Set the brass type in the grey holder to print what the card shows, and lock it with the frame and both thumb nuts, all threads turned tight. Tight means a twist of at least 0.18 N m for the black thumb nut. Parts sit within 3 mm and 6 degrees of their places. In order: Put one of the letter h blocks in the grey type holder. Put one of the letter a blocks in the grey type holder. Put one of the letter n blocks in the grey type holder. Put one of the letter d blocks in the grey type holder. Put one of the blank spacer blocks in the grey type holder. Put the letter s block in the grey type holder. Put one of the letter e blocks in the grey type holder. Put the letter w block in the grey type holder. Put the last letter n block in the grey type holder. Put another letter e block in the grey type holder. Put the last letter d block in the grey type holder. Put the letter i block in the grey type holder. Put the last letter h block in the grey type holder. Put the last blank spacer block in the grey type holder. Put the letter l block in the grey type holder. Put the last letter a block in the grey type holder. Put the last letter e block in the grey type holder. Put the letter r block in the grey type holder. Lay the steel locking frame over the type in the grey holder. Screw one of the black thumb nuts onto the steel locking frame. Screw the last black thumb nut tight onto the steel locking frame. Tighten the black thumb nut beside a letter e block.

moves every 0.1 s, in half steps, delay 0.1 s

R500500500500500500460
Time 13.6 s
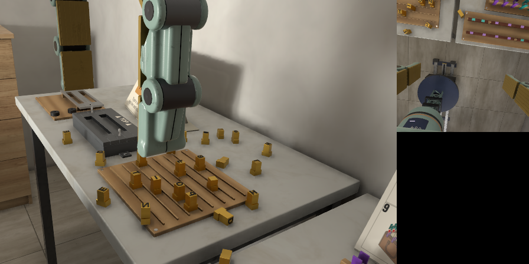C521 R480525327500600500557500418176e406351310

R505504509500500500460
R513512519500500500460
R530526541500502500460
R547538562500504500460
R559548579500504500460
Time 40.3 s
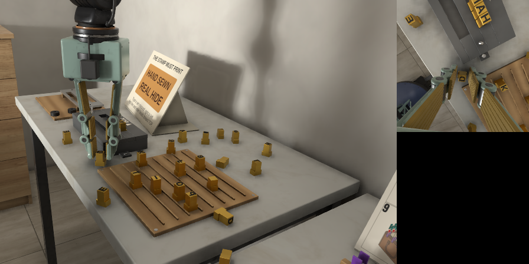C521 R448583434500600500600500497028e415393393

hold
R500500500500500500472
hold
hold
hold
hold
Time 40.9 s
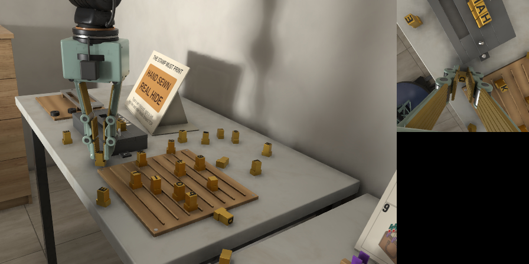C521 R448583434500600500600500497015e415393393

hold
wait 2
R500480500
R500456500
R497428501
R499414508500496500500
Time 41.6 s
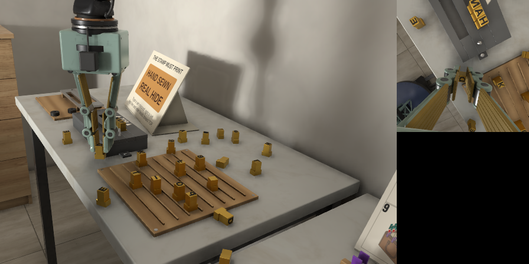C521 R448577434501600500600499497015e414390391

R497422538499482502500
R496446575499466502500
R495474607497454501500
R493488619500446500500
R492496617503448499500
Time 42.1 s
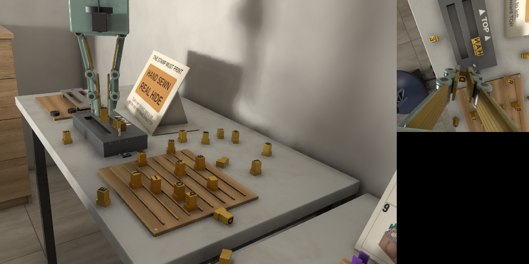C521 R447561452500600499597501525015e406384390

R492502603504454500500
R495508581506464501500
R496518559506474501500
R499536532504484500500
R499548513
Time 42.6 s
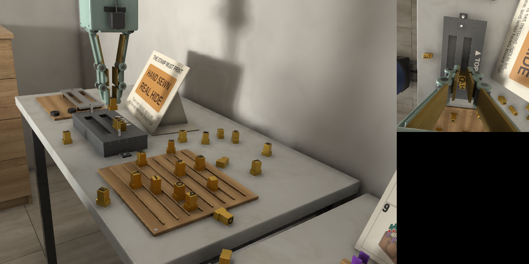C521 R445563474499600499583501556015e403394402

R501544503
R501528498
R500514500503500499500
hold
R500498500
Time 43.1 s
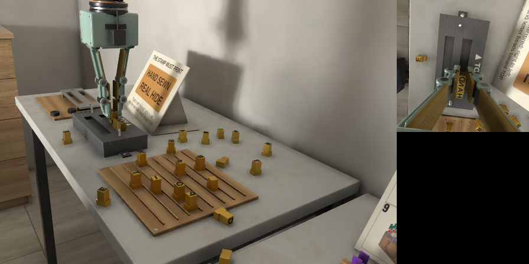C521 R445572474500600501582500557015e405399406

hold
R500502500
R501510498
R502518496
R503520497
R502516496
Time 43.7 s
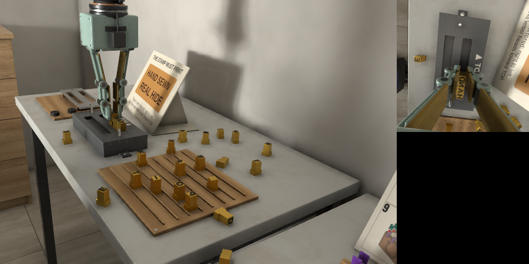C521 R446574474500600501582500558015e406400407

R501510498
hold
hold
R501502498500500500510
R501502498500500500505
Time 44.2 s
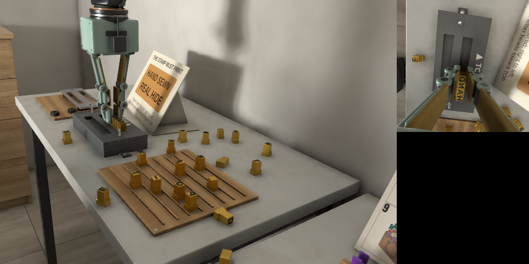C521 R446576474500600500582500557015e406402407

hold
hold
R500492500
R500476500
R501462498
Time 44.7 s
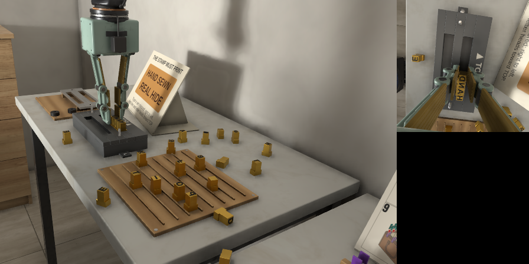C521 R446575474500600500582500557020e406401407

R503454497500498500500
R522462485500492500508
R547476464500480500500
R572490444499470502500
R586498433499464502500
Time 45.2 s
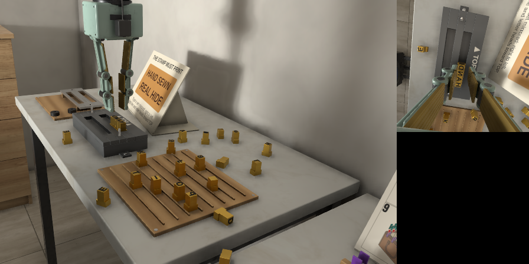C521 R451566470501600501577499563028e407395401

R594502430498460499500
R599504430498458499500
R605502445498454499500
R611504470499450497500
R610504509499448497500
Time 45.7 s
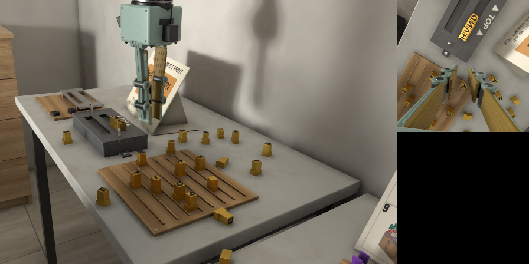C521 R476566452499600501548500588028e423397390

R602504547499450497500
R593506578499454497500
R580506592500458496500
R571508592501462494500
R562510584502466495500
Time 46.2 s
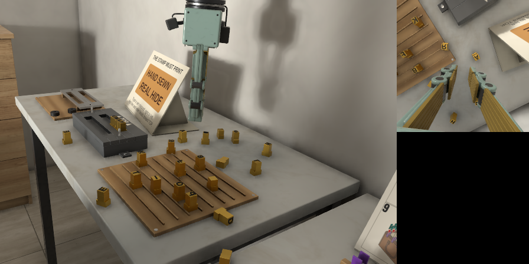C521 R503567465497600499504501600028e437416395

R553516569504472495500
R541520555504478495500
R526522540504486495500
R514522523504492495500
R506514511
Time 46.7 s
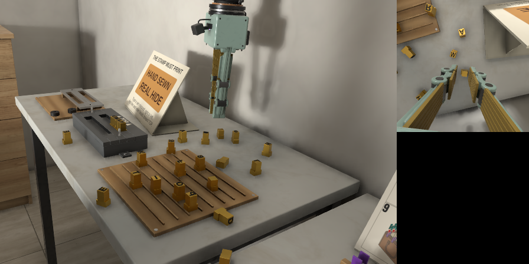C521 R516570481498600498480501598028e443437404

R500506504
hold
R499500502
hold
R499508502
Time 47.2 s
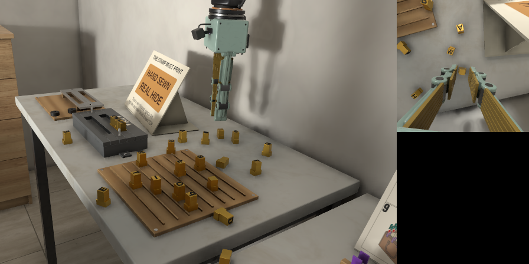C521 R516572482500600500478500598028e443437405

R500522500
R500536500500502500500
R500546500
R500540500500502500500
R500530500
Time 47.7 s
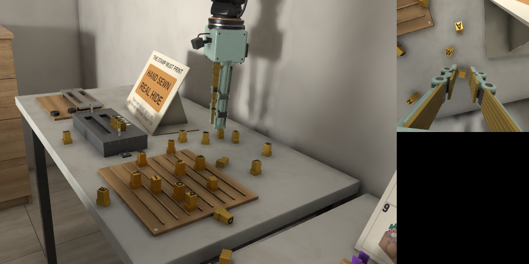C521 R516579482500600500479500598028e444442406

R500516500
hold
R500500500
hold
R500500500501500498472
